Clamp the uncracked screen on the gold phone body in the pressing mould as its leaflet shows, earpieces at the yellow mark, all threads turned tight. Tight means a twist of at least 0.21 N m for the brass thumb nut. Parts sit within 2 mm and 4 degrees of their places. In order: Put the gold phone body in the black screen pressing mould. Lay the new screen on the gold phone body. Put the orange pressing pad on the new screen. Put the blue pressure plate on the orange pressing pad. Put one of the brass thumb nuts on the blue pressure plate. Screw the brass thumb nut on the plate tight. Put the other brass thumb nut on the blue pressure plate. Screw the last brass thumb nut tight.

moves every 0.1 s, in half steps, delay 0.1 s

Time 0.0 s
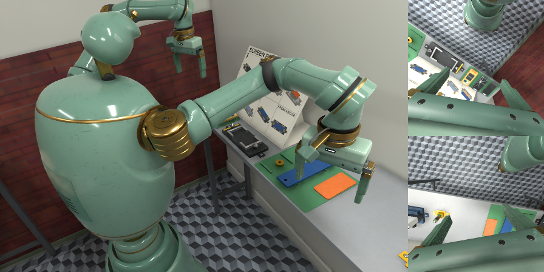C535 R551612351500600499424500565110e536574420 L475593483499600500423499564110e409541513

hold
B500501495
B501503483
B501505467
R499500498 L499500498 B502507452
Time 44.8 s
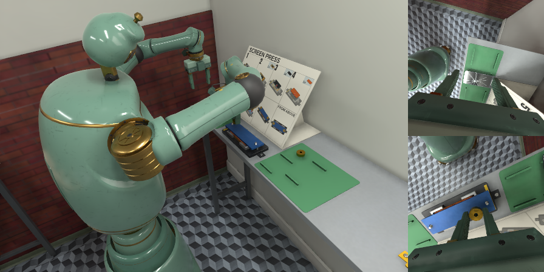C535 R513647483500600499471500596029e517580410 L477631542500600500590500544071e407587555

R488508522502482499500
R497508508
hold
hold
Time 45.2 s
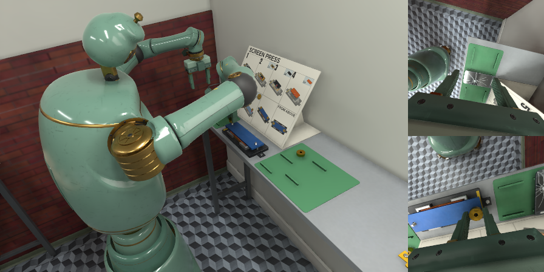C535 R511649487500600500459500591029e513581417 L477631542500600500590500544071e407587555

R499500498500500500500
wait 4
R498502501
R498506501
R498510501
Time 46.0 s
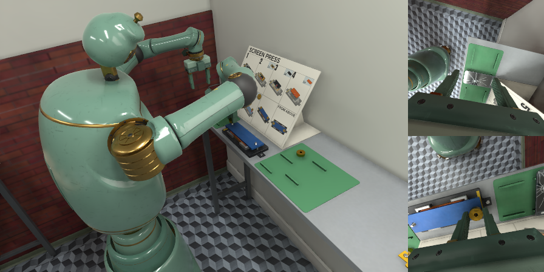C535 R511649487500600500460500591029e513582417 L477631542500600500590500544071e407587555

R499508498
R499498498
hold
hold
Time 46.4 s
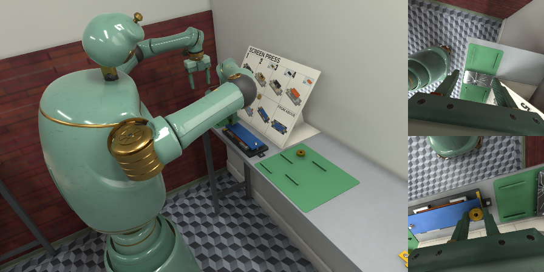C535 R510651487500600500460500591029e513582417 L477631542500600500590500544071e407587555

hold
hold
hold
R500498500500548500500
R500498500500596500500
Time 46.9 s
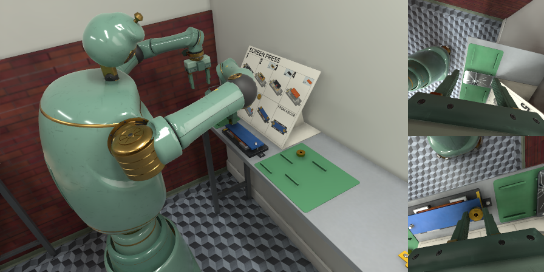C535 R510651487500600500463500593029e513582417 L477631542500600500590500544071e407587555

R500498500500616500500
R500498500500618500500
R500498500498620501500
R500498500498620501500
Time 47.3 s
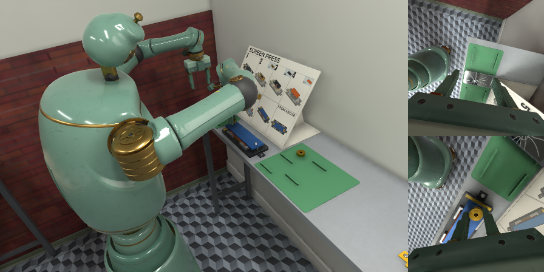C535 R510651488500600500544500590029e513584416 L477631542500600500590500544071e407587555

R500498500498618501500e502516499
R500498500500616500500
R500498500500618500500
R500498500498618501500
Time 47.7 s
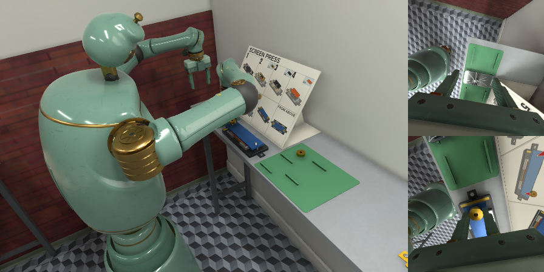C535 R510651488500600500597500526029e514587416 L477631542500600500590500544071e407587555

R500498500498618501500
R500498500500620500500
R500498500500618500500e503522497
R501498502500618500500
